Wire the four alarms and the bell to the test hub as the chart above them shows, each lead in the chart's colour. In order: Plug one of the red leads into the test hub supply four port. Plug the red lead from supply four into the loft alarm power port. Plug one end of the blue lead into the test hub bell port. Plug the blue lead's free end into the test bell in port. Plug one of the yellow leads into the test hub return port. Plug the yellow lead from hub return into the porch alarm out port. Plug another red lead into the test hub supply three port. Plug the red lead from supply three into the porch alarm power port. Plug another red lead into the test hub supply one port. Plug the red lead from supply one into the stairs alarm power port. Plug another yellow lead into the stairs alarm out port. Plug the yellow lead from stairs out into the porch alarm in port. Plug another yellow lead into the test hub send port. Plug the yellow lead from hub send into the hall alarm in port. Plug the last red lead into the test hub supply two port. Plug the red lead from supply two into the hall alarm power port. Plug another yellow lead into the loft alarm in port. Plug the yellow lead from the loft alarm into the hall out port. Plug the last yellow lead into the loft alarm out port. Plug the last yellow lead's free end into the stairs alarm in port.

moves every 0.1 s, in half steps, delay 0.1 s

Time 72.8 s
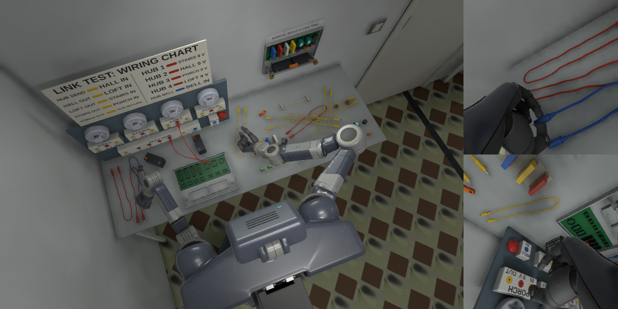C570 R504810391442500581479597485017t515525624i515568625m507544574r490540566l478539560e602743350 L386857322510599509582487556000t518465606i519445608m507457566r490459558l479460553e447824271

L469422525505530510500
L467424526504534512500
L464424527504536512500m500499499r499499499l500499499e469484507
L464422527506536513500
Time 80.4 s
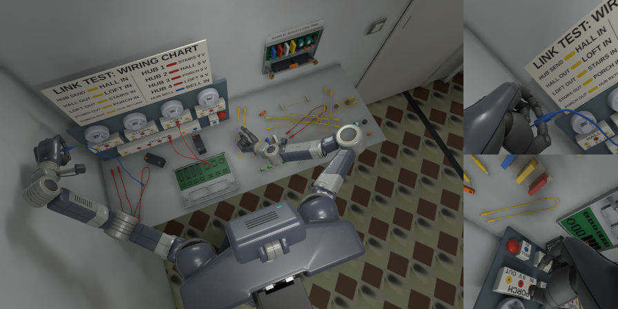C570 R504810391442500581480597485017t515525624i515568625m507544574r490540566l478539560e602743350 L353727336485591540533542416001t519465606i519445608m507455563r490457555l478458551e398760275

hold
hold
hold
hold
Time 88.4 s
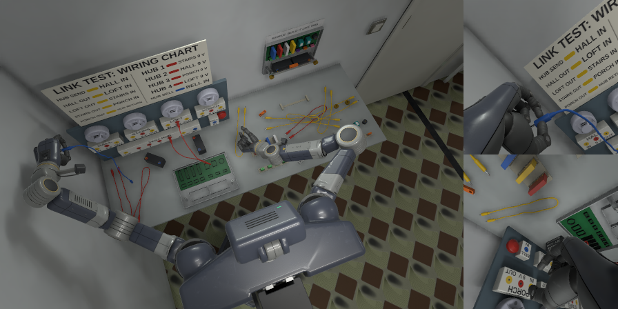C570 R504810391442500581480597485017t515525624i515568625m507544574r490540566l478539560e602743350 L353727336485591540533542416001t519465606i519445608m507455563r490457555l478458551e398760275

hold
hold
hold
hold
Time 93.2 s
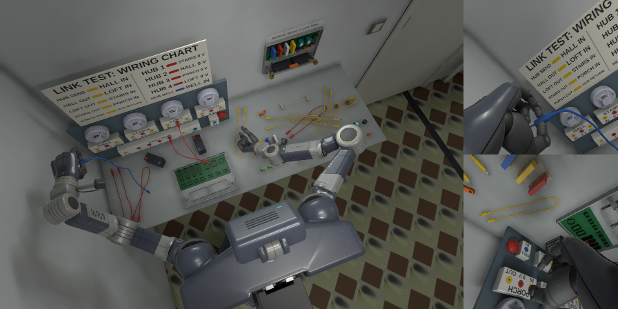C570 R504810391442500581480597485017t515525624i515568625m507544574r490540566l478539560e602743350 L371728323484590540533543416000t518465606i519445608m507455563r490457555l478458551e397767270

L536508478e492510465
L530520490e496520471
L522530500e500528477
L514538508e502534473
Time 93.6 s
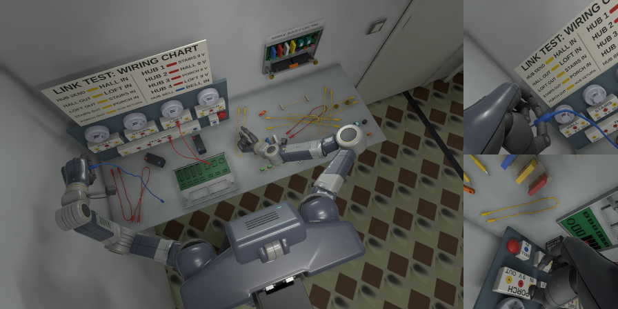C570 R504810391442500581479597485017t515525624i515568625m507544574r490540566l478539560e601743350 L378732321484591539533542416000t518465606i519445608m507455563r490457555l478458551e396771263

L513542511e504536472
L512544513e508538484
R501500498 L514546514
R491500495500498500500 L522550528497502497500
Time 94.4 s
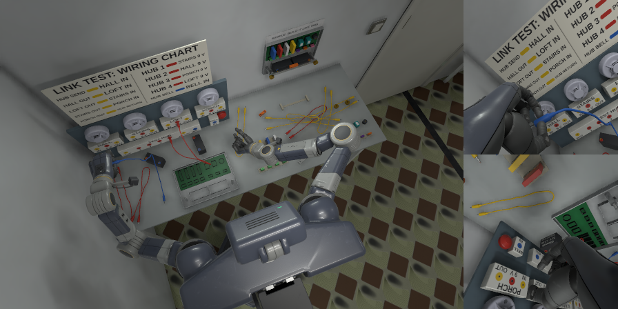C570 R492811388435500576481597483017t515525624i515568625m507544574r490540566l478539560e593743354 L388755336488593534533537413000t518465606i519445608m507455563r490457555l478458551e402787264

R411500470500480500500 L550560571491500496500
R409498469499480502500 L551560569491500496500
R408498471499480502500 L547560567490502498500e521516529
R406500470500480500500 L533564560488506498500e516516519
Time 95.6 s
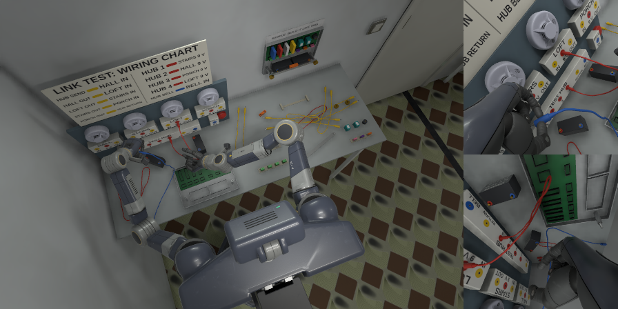C570 R435813360413501549488597477017t515525624i515568625m507544574r490540566l478539560e544744357 L393806363499600500484499401000t518465606i519445608m507455563r490457555l478458551e410794276

R467502430 L561570543480536501500
R476500450 L565570542482534502500
R486498469 L560564538485532501500
R495498485 L547546529489524500500
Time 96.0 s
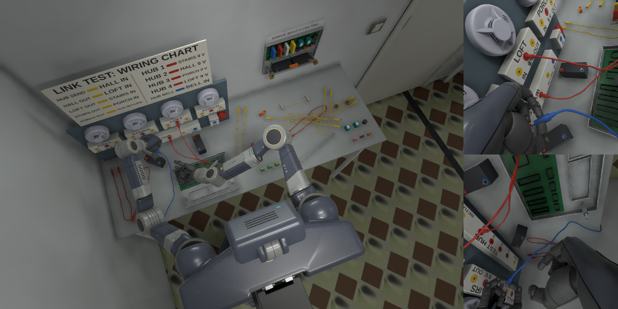C570 R429813349413500549488597477017t515525624i515568625m507544574r490540566l478539560e536747354 L406822372497599486458486410000t518465606i519445608m507455563r490457555l478458551e415791287

L531528519494514500500
L515512506498506499500
L506500500500502500500
R503498497
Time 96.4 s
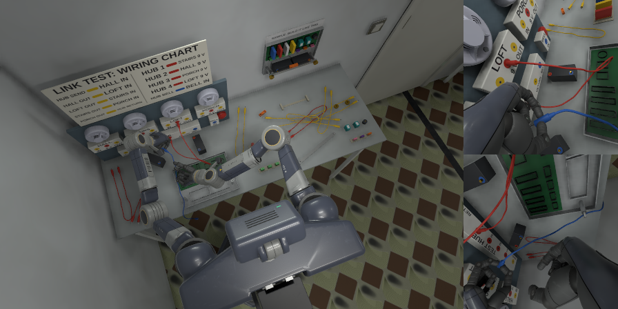C570 R429813349413500549488597477017t515525624i515568625m507544574r490540566l478539560e535747354 L410826374496598483452483414000t518465606i519445608m507455563r490457555l478458551e417790291

hold
hold
hold
R504500501
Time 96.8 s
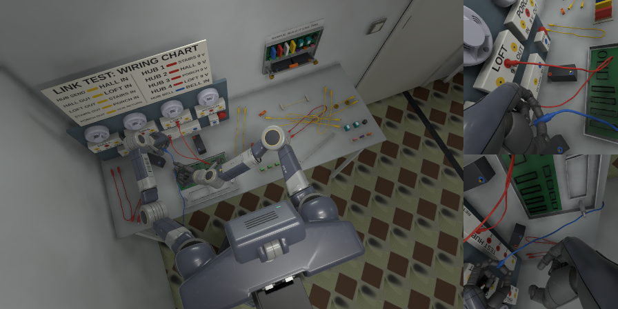C570 R429813349413500549488597477017t515525624i515568625m507544574r490540566l478539560e535747354 L409825374496598483452483414000t518465606i519445608m507455563r490457555l478458551e417790291

R506500502
hold
hold
hold
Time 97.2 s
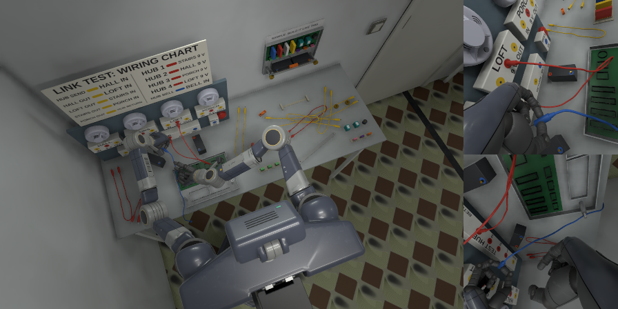C570 R429813349413500549488597477017t515525624i515568625m507544574r490540566l478539560e536747354 L409825374496598483452483414000t518465606i519445608m507455563r490457555l478458551e417790291

R503498499
Lt502488493
hold
hold
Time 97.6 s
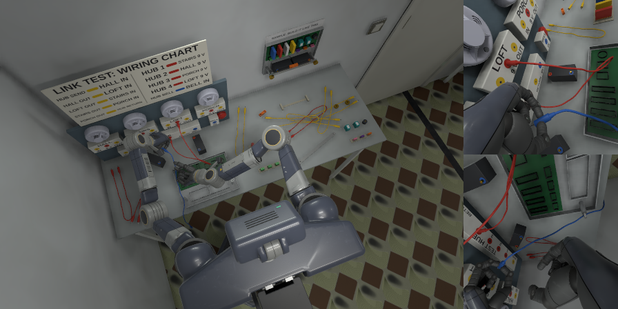C570 R429813349413500549488597477017t515525624i515568625m507544574r490540566l478539560e536747354 L409825374496598483452483414000t518465606i519445608m507455563r490457555l478458551e417790291

hold
hold
hold
hold
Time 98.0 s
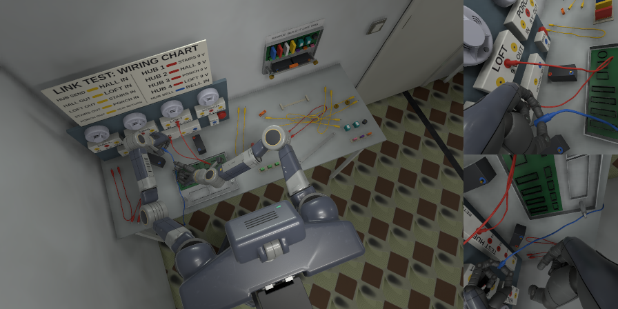C570 R429813349413500549488597477017t515525624i515568625m507544574r490540566l478539560e536747354 L409825374496598483452483414001t518465606i519445608m507455563r490457555l478458551e417790291

hold
hold
hold
hold
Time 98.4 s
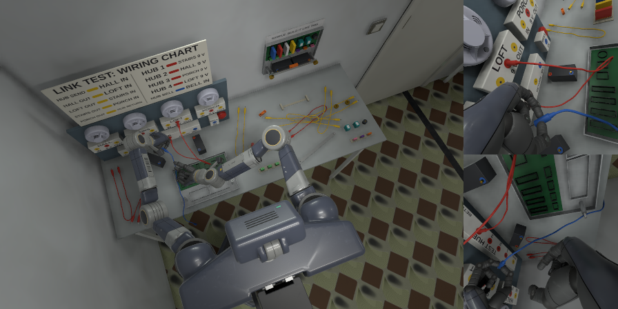C570 R429813349413500549488597477017t515525624i515568625m507544574r490540566l478539560e536747354 L409825374496598483452483414001t518465606i519445608m507455563r490457555l478458551e417790291

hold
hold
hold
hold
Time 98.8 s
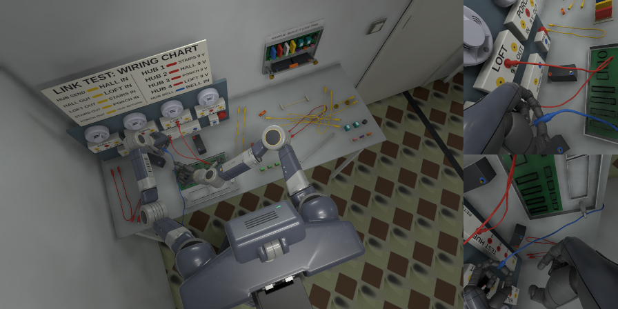C570 R429813349413500549488597477017t515525624i515568625m507544574r490540566l478539560e536747354 L409825374496598483452483414001t518465606i519445608m507455563r490457555l478458551e417790291

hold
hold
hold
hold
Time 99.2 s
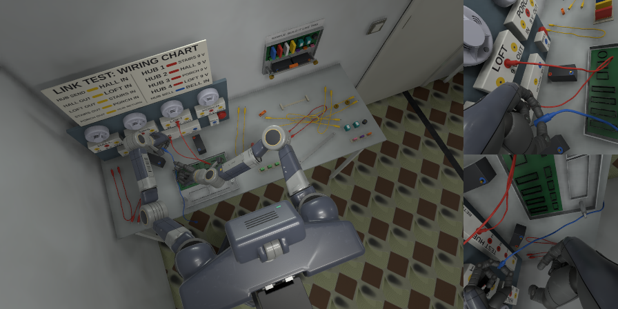C570 R429813349413500549488597477017t515525624i515568625m507544574r490540566l478539560e536747354 L409825374496598483452483414001t518465606i519445608m507455563r490457555l478458551e417790291

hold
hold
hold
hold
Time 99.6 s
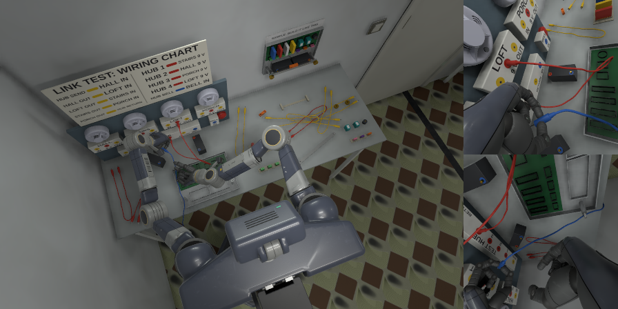C570 R429813349413500549488597477017t515525624i515568625m507544574r490540566l478539560e536747354 L409825374496598483452483414001t518465606i519445608m507455563r490457555l478458551e417790291

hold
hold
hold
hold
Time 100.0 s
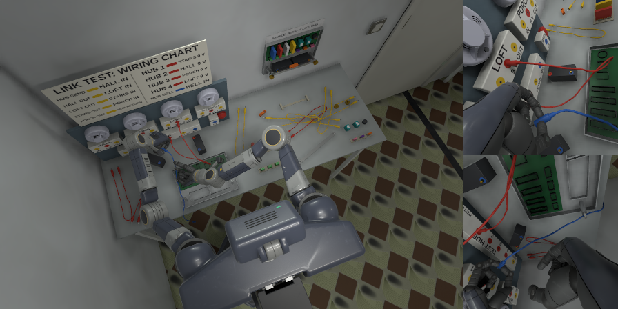C570 R429813349413500549488597477017t515525624i515568625m507544574r490540566l478539560e536747354 L409825374496598483452483414001t518465606i519445608m507455563r490457555l478458551e417790291

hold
R495506507500506500500
R485514518498516499500
R470522529498530499500
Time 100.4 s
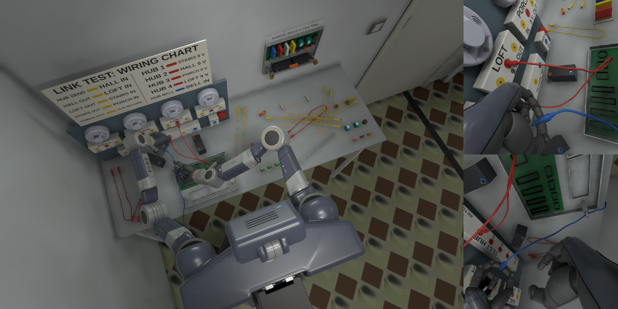C570 R428814351415501552487597477017t515525624i515568625m507544574r490540566l478539560e535748354 L410825374496598483452483414001t518465606i519445608m507455563r490457555l478458551e417790291

R456528537498538499500
R455530538498538499500
R461528541498536499500
R480522542498526499500
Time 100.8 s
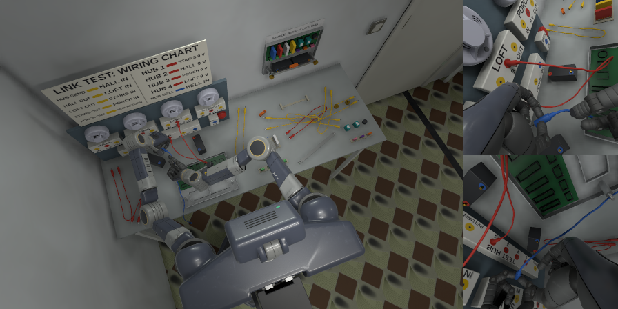C570 R419821360432502573482596480017t515525624i515568625m507544574r490540566l478539560e523755347 L409825374496598483452483414001t518465606i519445608m507455563r490457555l478458551e417790291

R499516540498512499500
R502508535500504500500
R498502527
R494500515e494498493
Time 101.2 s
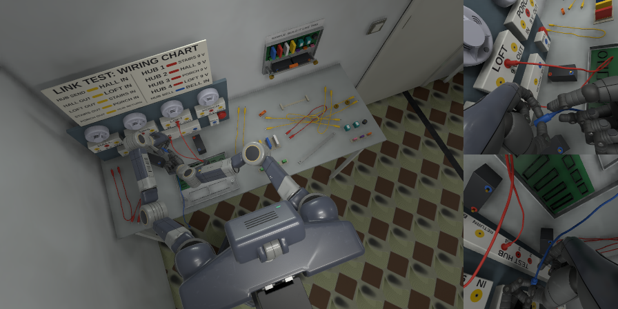C570 R417824369439503579480596482017t515525624i515568625m507544574r490540566l478539560e518760343 L410825374496598483452483414001t518465606i519445608m507455563r490457555l478458551e417790291

R493498506e492496493
R496496500e493504495
hold
hold
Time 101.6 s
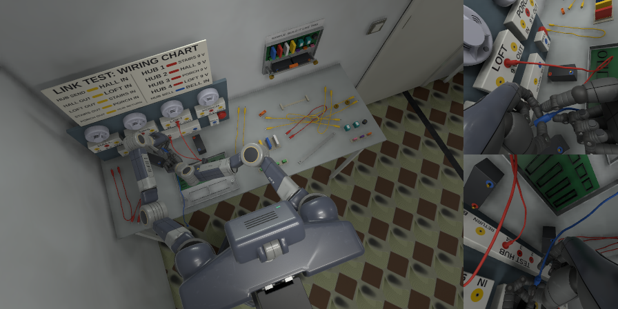C570 R415824370439503579481596482017t515525624i515568625m507544574r490540566l478539560e517760342 L409826374496598483452483414001t518465606i519445608m507455563r490457555l478458551e417791291

hold
hold
hold
hold
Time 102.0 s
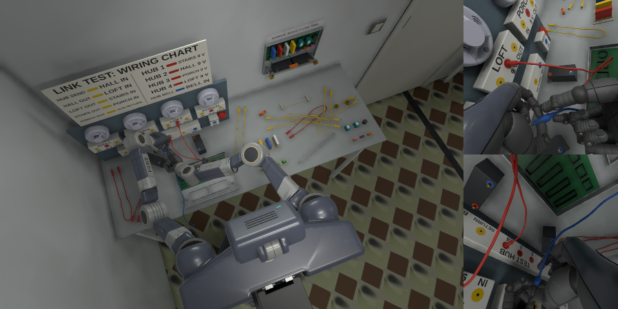C570 R416824370439503579481596482017t515525624i515568625m507544574r490540566l478539560e517760342 L409825374496598483452483414001t518465606i519445608m507455563r490457555l478458551e417790291

hold
hold
hold
hold
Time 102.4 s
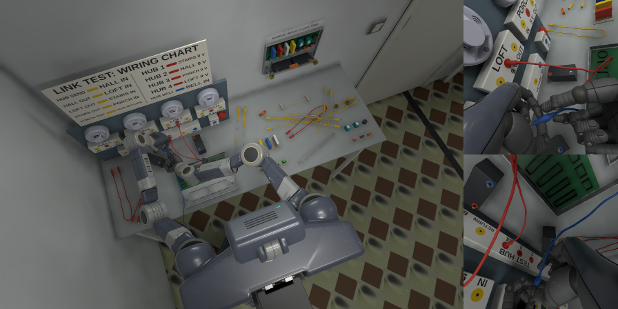C570 R416824370439503579481596482017t515525624i515568625m507544574r490540566l478539560e517760342 L409825374496598483452483414001t518465606i519445608m507455563r490457555l478458551e417790291

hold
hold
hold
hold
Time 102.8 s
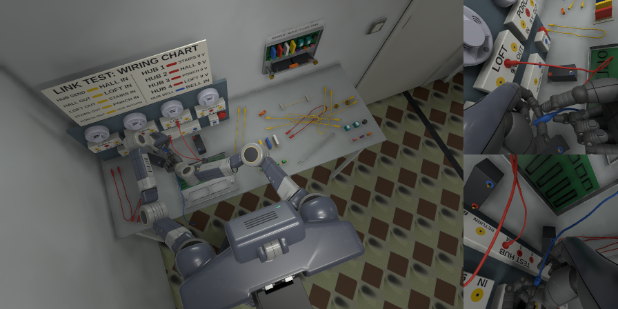C570 R416824370439503579481596482017t515525624i515568625m507544574r490540566l478539560e517760342 L409825374496598483452483414001t518465606i519445608m507455563r490457555l478458551e417790291

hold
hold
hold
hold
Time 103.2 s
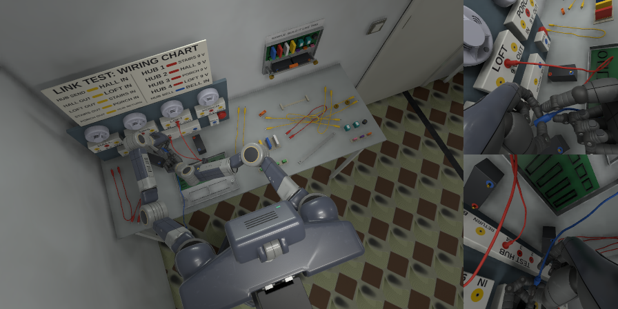C570 R416824370439503579481596482017t515525624i515568625m507544574r490540566l478539560e517760342 L409825374496598483452483414001t518465606i519445608m507455563r490457555l478458551e417790291

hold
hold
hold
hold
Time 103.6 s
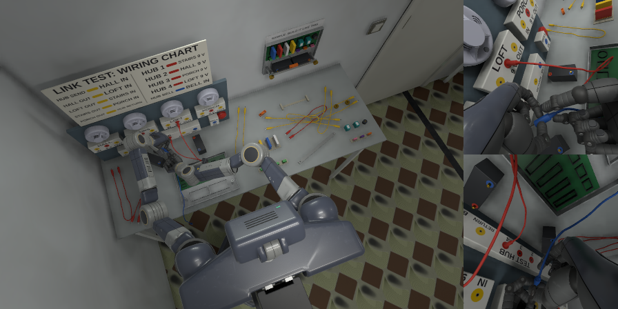C570 R416824370439503579481596482017t515525624i515568625m507544574r490540566l478539560e517760342 L409825374496598483452483414001t518465606i519445608m507455563r490457555l478458551e417790291

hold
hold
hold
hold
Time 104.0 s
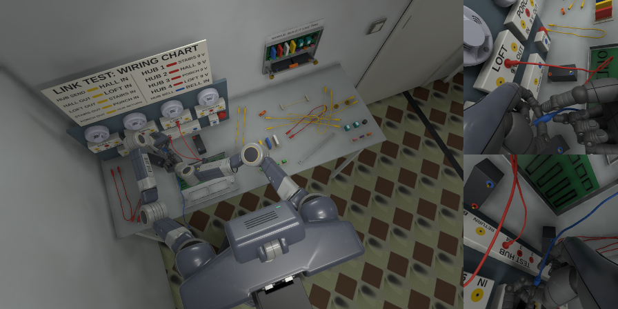C570 R416824370439503579481596482017t515525624i515568625m507544574r490540566l478539560e517760342 L409825374496598483452483414001t518465606i519445608m507455563r490457555l478458551e417790291

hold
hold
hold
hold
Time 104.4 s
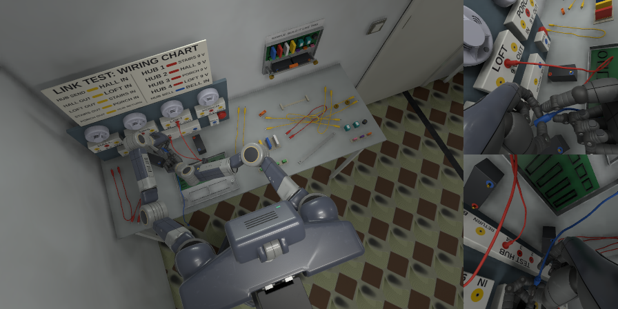C570 R416824370439503579481596482017t515525624i515568625m507544574r490540566l478539560e517760342 L409825374496598483452483414001t518465606i519445608m507455563r490457555l478458551e417790291

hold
R503498497t500505500i500495500
R504496495
R504496495t500505500i500495500 Lt503488493i502513491
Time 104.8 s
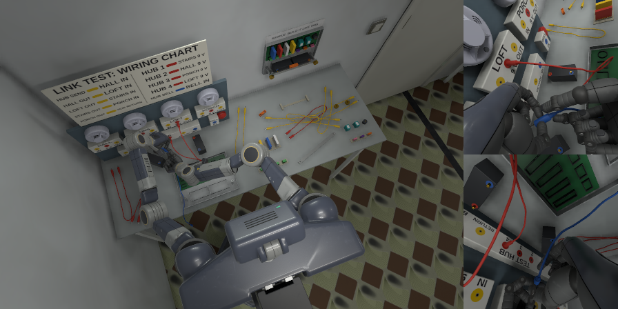C570 R416824370439503579481596481012t515528624i515565625m507544574r490540566l478539560e517760342 L409825374496598483452483414001t518465606i519445608m507455563r490457555l478458551e417790291

Rt500504500i501495500
R503498499t500504500i501495500
Rt500504500i501495500
Rt500504500i500495500
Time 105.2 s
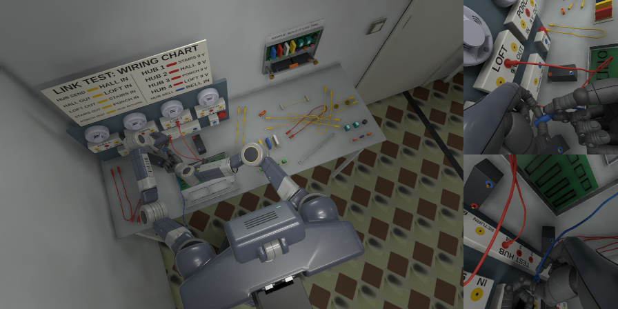C570 R416824370439503579481596482004t515533624i516559626m507544575r490540566l478539560e517760342 L409825374496598483452483414001t519465606i519445608m507455563r490457555l478458551e417790291

Rt500504500i500495500
Rt499504500i500495500
Rt499504500i500499500
Rt500503500
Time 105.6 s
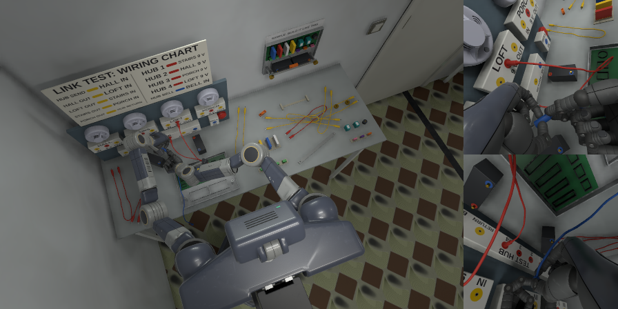C570 R416824370439503579481596481000t515536625i516556626m507544575r490540566l478539560e517760342 L409825374496598483452483414001t519466606i519445608m507455563r490457555l478458551e417790291

Rt500505498i501493498m500500499l500500499
Rt501508497i502488497m500500497r500500497l501500497
hold
Rm500500497r500500497
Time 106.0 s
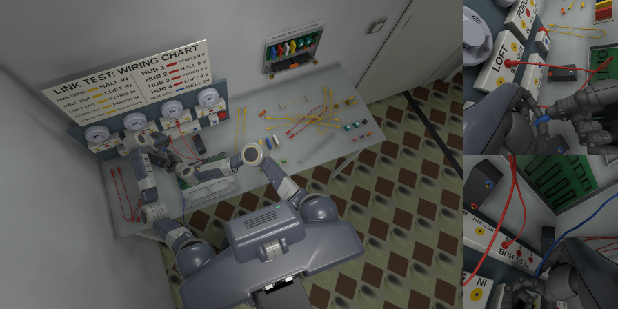C570 R416824370439503579481596481000t515537624i516554626m507544572r490540564l479539557e517760342 L409825374496598483452483414001t519466606i519445608m507455563r490457555l478458551e417790291

Rt501509497m500500497r500500497l501500498
Rm500500497l500500498
Rm500500497r500500497l500500498
Rm500500497r500500497l500500498 Lt500487493i502512492
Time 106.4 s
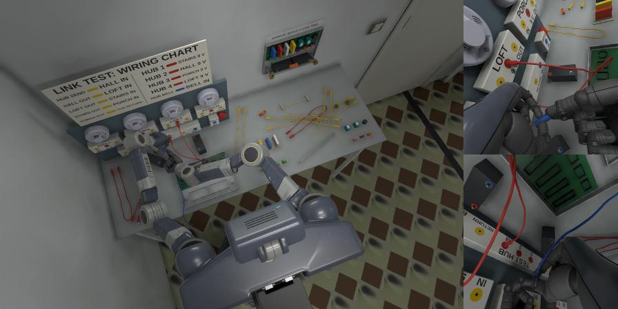C570 R416824370439503579481596481000t515537624i516554626m507544569r490540561l479539555e517760342 L409825374496598483452483414001t519466606i519445608m507455563r490457555l478458551e417790291

hold
Rm500500497r500501498l500501498
hold
hold
